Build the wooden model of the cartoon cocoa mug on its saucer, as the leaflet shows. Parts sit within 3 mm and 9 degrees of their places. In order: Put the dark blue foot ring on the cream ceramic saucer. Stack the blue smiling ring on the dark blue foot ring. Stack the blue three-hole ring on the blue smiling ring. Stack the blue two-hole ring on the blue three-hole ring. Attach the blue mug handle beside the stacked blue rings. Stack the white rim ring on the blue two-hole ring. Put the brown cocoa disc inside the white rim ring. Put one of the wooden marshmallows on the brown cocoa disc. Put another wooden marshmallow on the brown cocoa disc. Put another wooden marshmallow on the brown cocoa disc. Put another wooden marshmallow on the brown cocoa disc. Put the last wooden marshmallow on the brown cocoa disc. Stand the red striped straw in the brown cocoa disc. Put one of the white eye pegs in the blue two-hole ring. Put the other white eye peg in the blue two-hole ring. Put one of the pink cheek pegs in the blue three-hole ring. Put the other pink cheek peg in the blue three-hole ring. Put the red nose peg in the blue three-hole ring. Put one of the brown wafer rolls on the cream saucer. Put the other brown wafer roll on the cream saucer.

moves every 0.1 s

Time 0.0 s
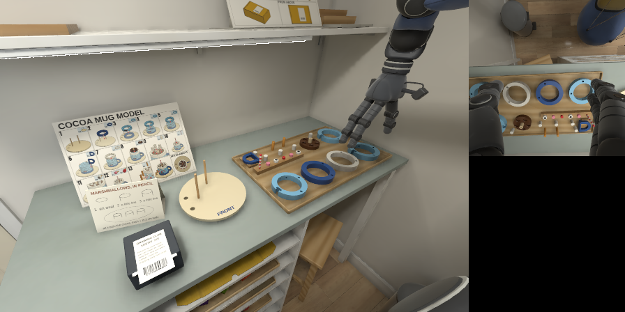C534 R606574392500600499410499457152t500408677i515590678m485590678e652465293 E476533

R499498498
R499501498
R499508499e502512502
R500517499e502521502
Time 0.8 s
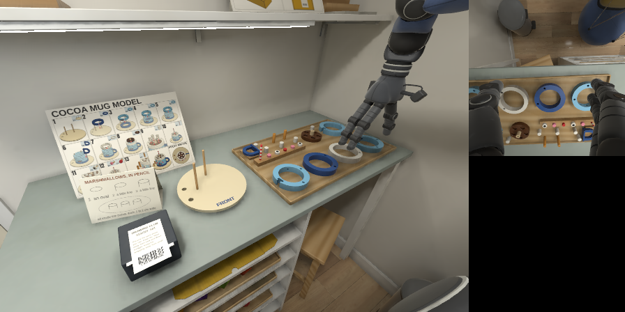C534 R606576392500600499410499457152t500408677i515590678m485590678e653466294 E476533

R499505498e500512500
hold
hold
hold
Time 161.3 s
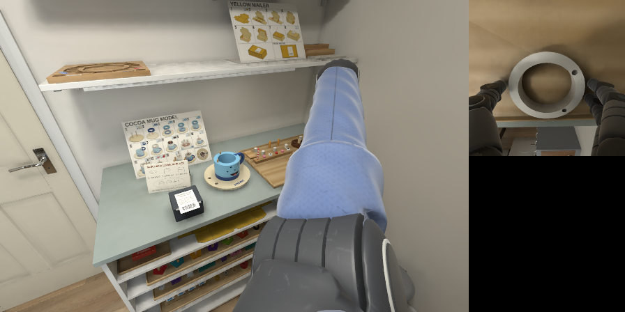C532 R633659509504600492592499539147t500414676i515584678m485584678e578533409 E440532

hold
hold
R499499498
R498499497
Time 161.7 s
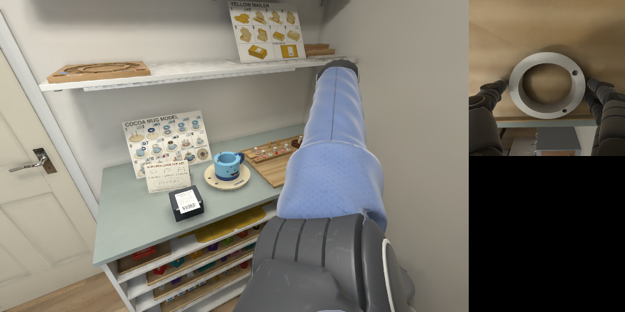C532 R633659509504600492592499539147t500414676i515584678m485584678e578533409 E440532

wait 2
R499498498
hold
R500498498
R500497499
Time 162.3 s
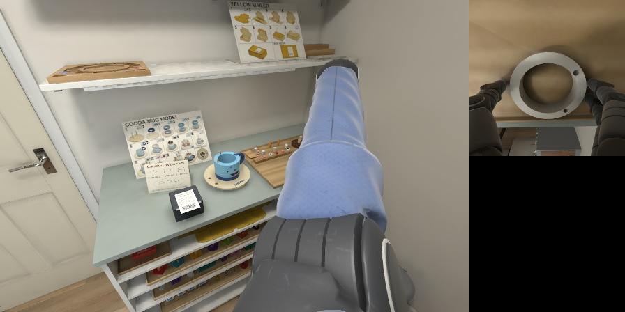C532 R632659509504600492592499539147t500414676i515584678m485584678e578533409 E440532

R500497499
hold
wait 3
R500497498
hold
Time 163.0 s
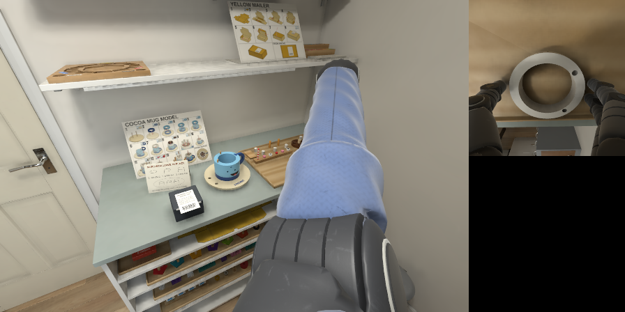C532 R633659509504600492592499539147t500414676i515584678m485584678e578533409 E440532

hold
hold
Rt500511500i500491500m500491500
Rt500515500i500488500m500488500
Rt500513500i500488500m500488500
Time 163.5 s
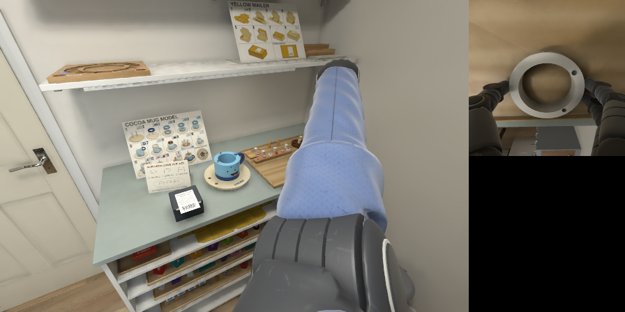C532 R633659509504600492592499539127t500425676i515575678m485575678e578533409 E440532

Rt500503501i500488500m500488500
Rt500500502i500496501m500496501
Rt500514504i500489503m500489503
Rt500530504i500482503m500483503
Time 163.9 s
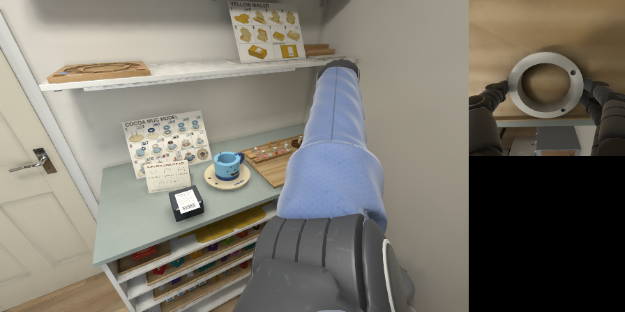C532 R633659509504600492592499539126t500423677i515571678m485571679e578533409 E440532

R499498498t500532502i500479502m500479502
R499493498t500534500i500475500m500475500
R499485498
R499477498
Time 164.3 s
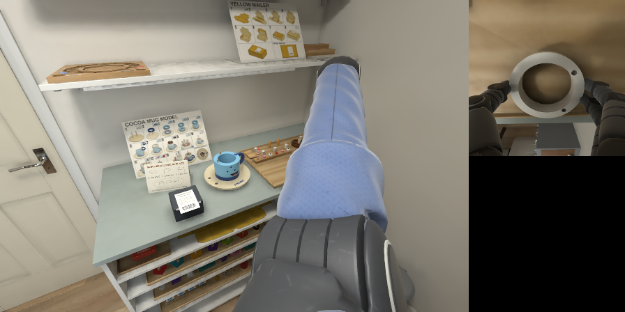C532 R633656509504600492592499539123t500426678i515572678m485571678e578531409 E440532

R499475497i500474501m500474501
R499480497
R499490498
hold
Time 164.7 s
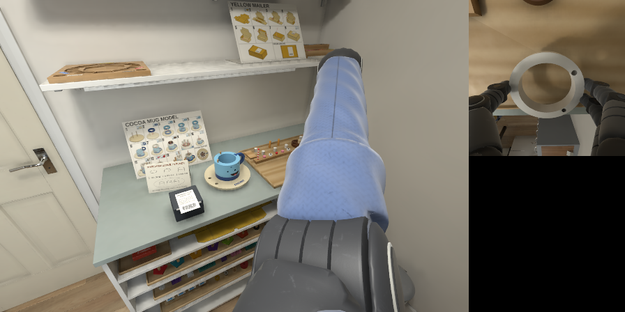C532 R633649509504600492592499539123t500426677i515571678m485571678e577526408 E440532

hold
hold
hold
R495488497500503500500
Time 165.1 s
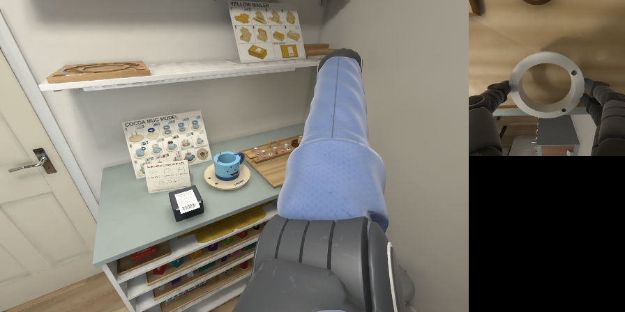C532 R632649509504600492592499539123t500426677i515571678m485571678e577526408 E440532

R488480495501508500500
R473473491502519499500
R459472486502529498500
R450474484502534498500
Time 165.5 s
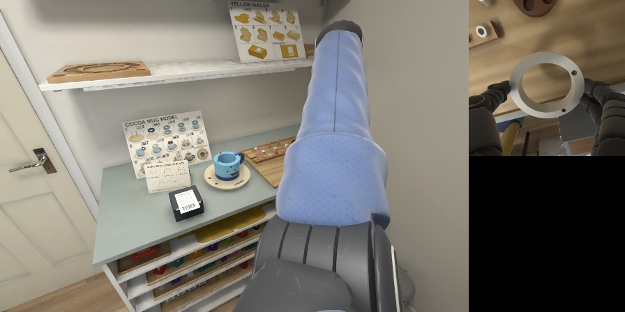C532 R619639505504600494600496506123t500426677i515571678m485571678e571510405 E440532

R447478483502537498500
R447483483502538499500
R447485483503538499500
R447487483502538499500
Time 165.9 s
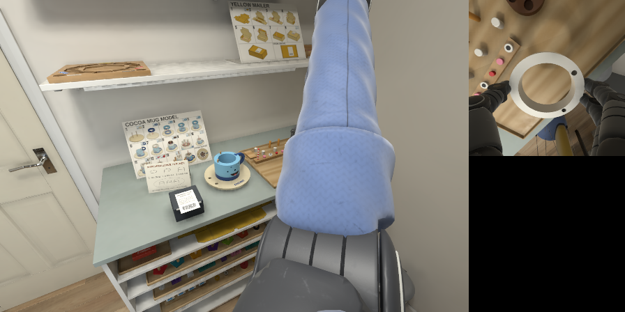C532 R597632498504600497587495451123t500426677i515571678m485571678e565491398 E440532

R447487482502538500500e505484488
R446488482502538500500
R446488482502538500500
R447490483502538500500
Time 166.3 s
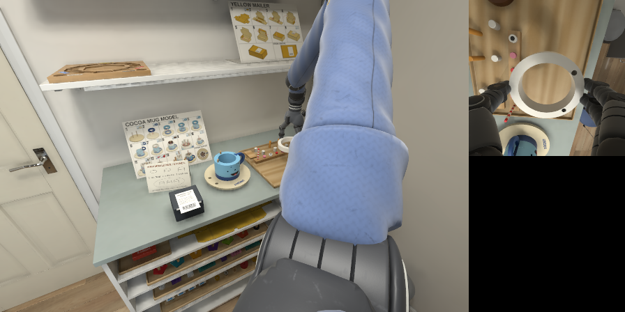C532 R576629491503600499551497414123t500426677i515571678m485571678e567481390 E440532

R447491483502537501500
R446492483502538501500
R448492483502538501500
R448493483502537502500
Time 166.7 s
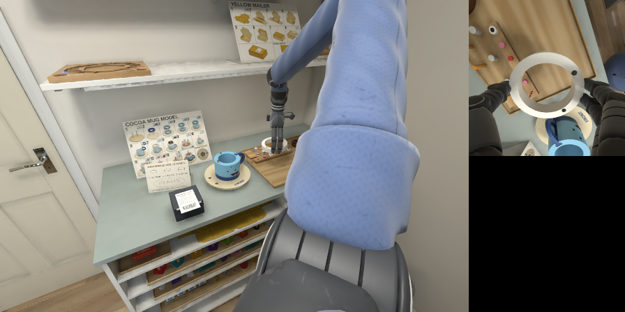C532 R554626485502600502496502400123t500426677i515571678m485571678e573478386 E440532

R447493482502538502500
R448493483502538502500
R447494483502538503500e504515509
R448495483501537503500
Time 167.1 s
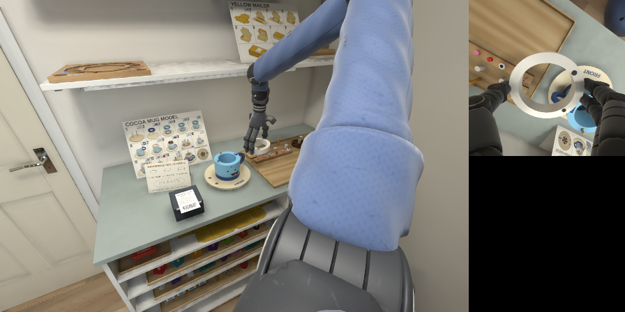C532 R528624477501600505436504423123t500426677i515571678m485571678e578481387 E440532

R448495482501538503500
R447496482501538503500
R449497483502537503500
R452497484502535504500
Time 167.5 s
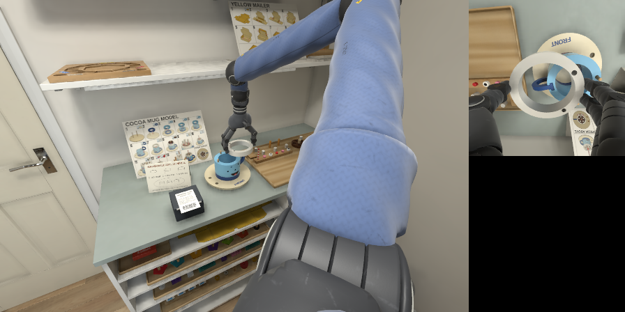C532 R505623470500600508405503470123t500426677i515572678m485571678e578488392 E440532

R457497485501532504500e491518515
R468498489501524503500
R479498492501515502500
R490498495500508502500
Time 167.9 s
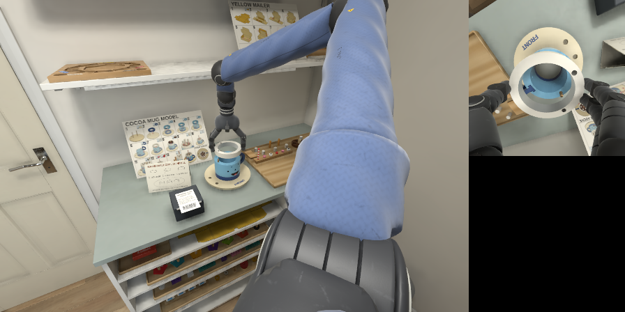C532 R493623466500600509400500502123t500426677i515572678m485571678e575493396 E440532

R497498497
hold
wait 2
Rt500531501i500473501
R501498498
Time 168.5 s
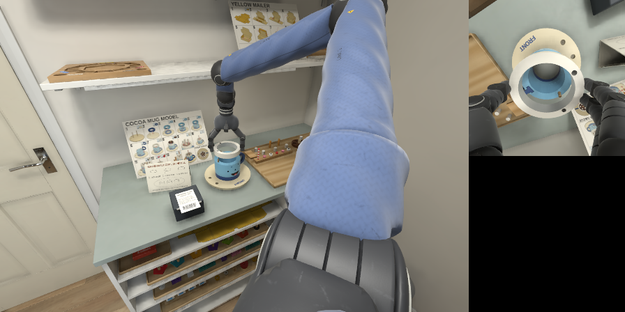C532 R492623465499600508400499503123t500426677i515571678m485571678e575494396 E440532

R502498499
hold
hold
hold
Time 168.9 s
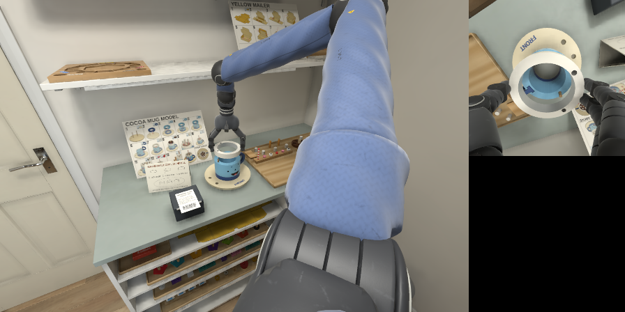C532 R492623466499600508400499503123t500426677i515571678m485571678e575494396 E440532

R500502498
R499507499500499499500
R499510499
R500508499500500500500
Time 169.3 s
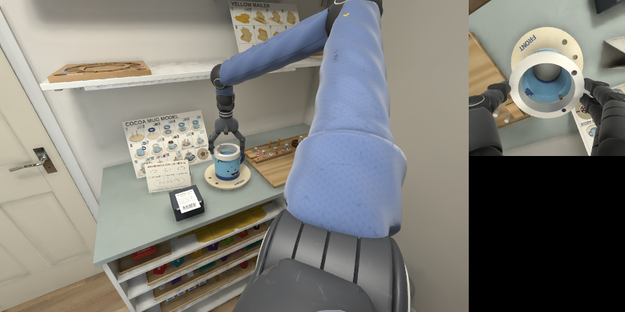C532 R492627466500600508400500502123t500426677i515571678m485571678e573495397 E440532

hold
R501499498
hold
hold
hold
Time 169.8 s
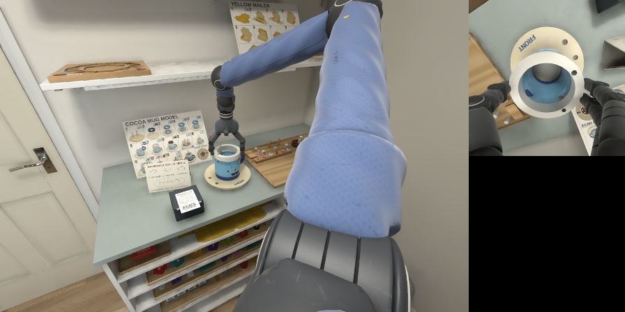C532 R492628466500600508400499502123t500426677i515571678m485571678e574496398 E440532

R499499499
R499500499
R500501499
R500502498
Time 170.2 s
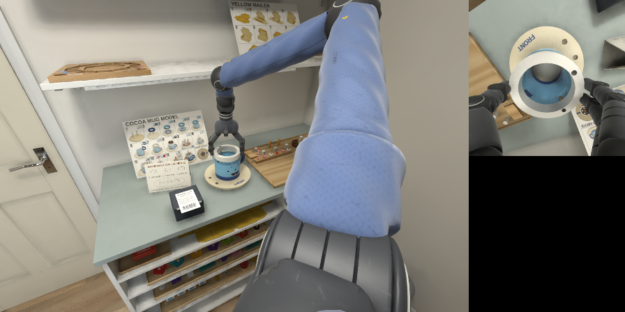C532 R492629466500600508400500502123t500426677i515571678m485571678e573496398 E440532

R500503498
R500503498
hold
hold
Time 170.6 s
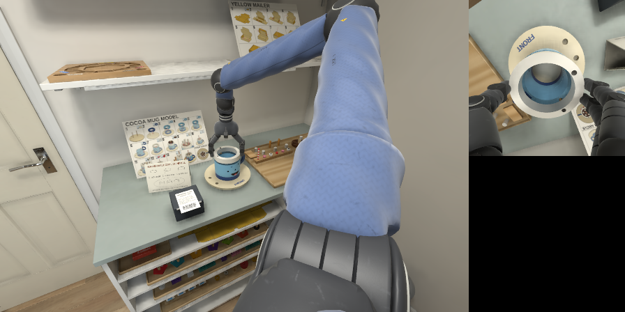C532 R492631466500600508400500502123t500426677i515571678m485571678e573498399 E440532

hold
R500503498
R500507499
R501505499
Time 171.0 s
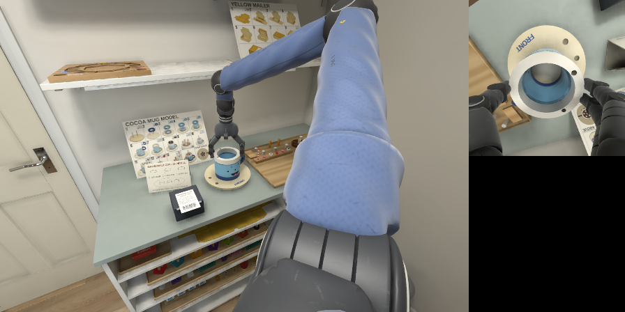C532 R492632466500600508400500502123t500426677i515571678m485571678e573499400 E440532

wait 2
R500499498t500523502i500480502m500480502
Rt500508501i500493501m500493501
Rt500499500i500501500m500501500
Rt500498500i500502500m500502500
Rt500498500i500503500m500503500
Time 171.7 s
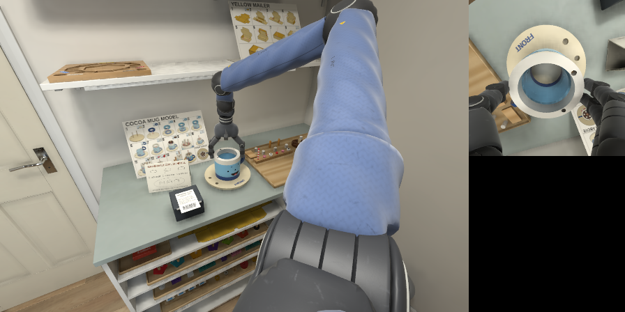C532 R492633466499600508400499502128t500422677i515573678m485573678e573499400 E440532

Rt500497500i500504500m500504500
Rt500494500i500507500m500507500
Rt500496500
hold
Rt500501500
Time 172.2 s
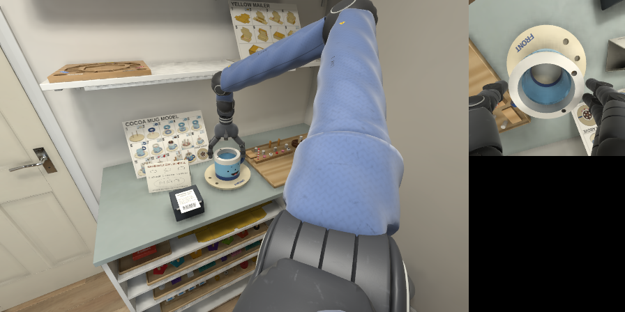C532 R492633466500600508400499502141t500417677i515580678m485580678e573499400 E440532

R501496499
R501489499
R500481498
R500478498
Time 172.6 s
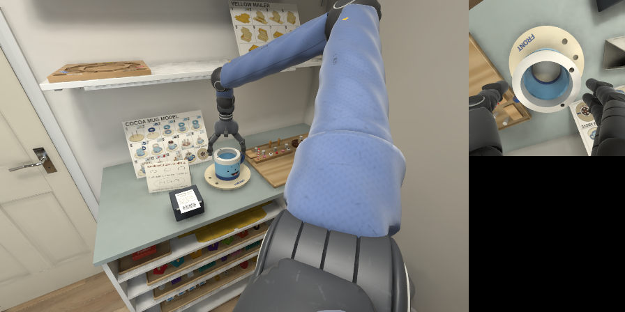C532 R492628466499600508400499502140t500418677i515581678m485581678e574497398 E440532

R500480498e497492497
R501488498e497496499
Re497500502
hold
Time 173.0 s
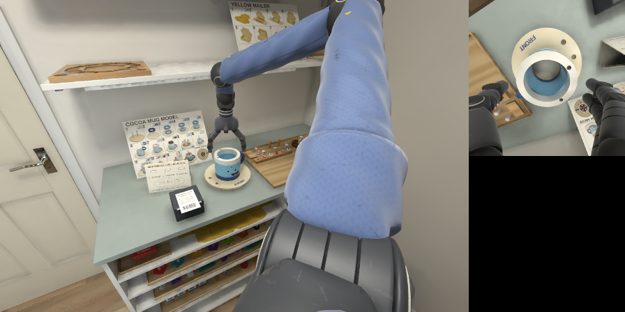C532 R492625466500600508400499502140t500418677i515581678m485581678e574494397 E440532

R500498499
hold
B498496500
B495489499
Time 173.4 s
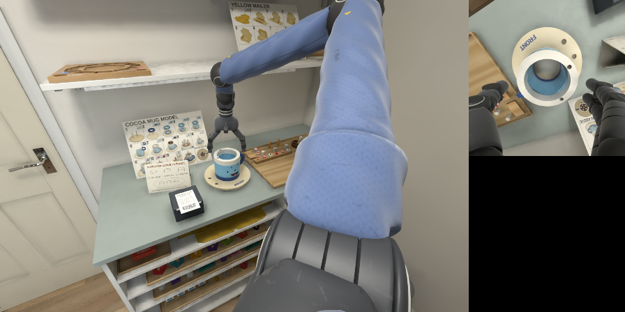C532 R492625466500600508400500502140t500418677i515581678m485581678e574494397 E440532

B491482498
B488475497
B485469497
B484465496
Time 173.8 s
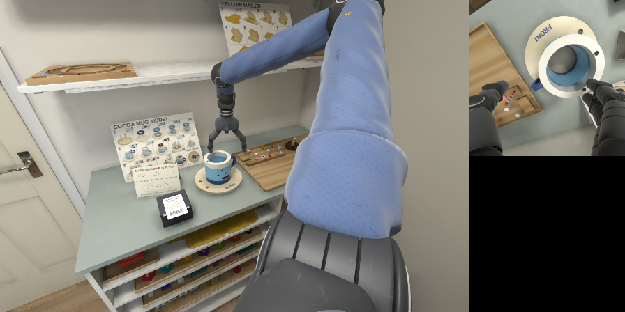C532 R492625466500600508400499502140t500418677i515581678m485581678e572494396 E440532

B483463496
B482463496
B483466496
B485469496
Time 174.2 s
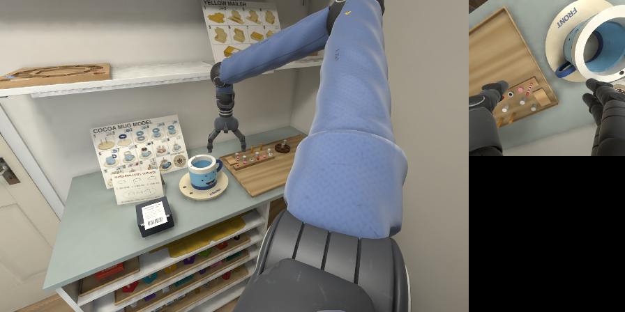C532 R492625466499600508400499502140t500418677i515581678m485581678e571494396 E440532

B488473497
B491480498
B494487499
hold
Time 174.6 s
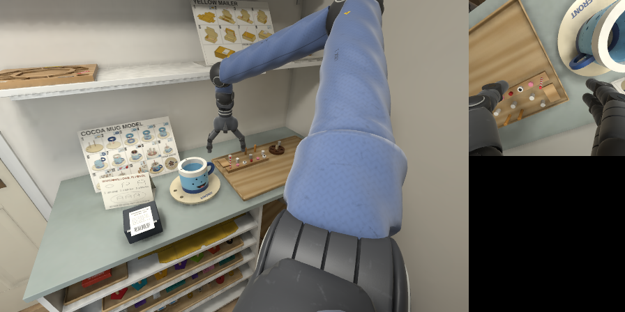C532 R491625465499600508400499502140t500418677i515581678m485581678e572494396 E440532

hold
hold
hold
hold
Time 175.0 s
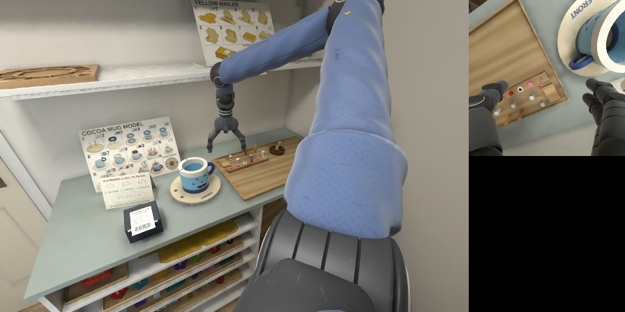C532 R492625466500600508400500502140t500418677i515581678m485581678e574494397 E440532

R505499499500498500500t500505500i500495500m500495500
R509498497500496500500t500512500i500488500m500488500
R514497495500493500500i500488500
R519498495500491500500t500508500i500488500m500489500
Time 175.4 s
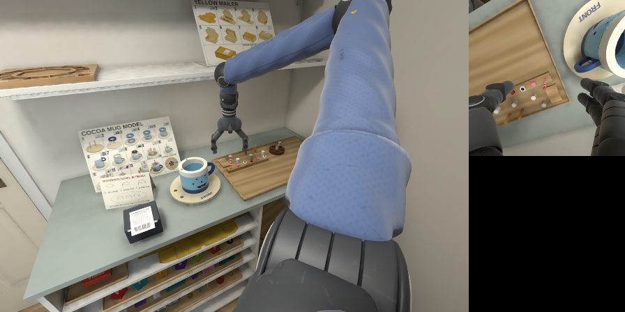C532 R496625465499600508400499494118t500429677i515569678m485570678e577494395 E440532

R525498495499488499500t500505500i500488500m500488500
R529499496499485499500t500504500i500488500m500488500
R533499498499482499500t500506500i500488500m500488500
R535500499499481500500t500507500i500488500m500488500e512493489
